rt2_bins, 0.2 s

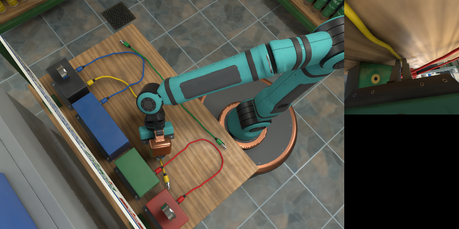R 541 -169 17, 41 58 -70, -82 58 0, 6. Camera 694 -75 990, -29 -16 -94, -67 74 8

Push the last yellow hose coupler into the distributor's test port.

0 128 128 128 128 128 128 254
